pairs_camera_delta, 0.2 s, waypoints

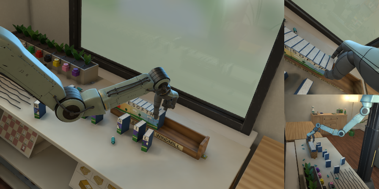R 87 79 1273, -13 84 53, 58 -37 73, 38, tips 19 16 149, 19 93 150, 8 54 76, -14 52 68. Base. Camera 1591, 12 -85 -52

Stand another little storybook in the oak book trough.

position x=-2 y=-24 z=-12 grip=+9 thumb thumb_x=+0 thumb_y=-7 thumb_z=+0 index index_x=+0 index_y=+9 index_z=+0 middle middle_x=+0 middle_y=-1 middle_z=+5 ring ring_x=+0 ring_y=-2 ring_z=+5 | base forward=+0 left=+0 turn_left=+0.0
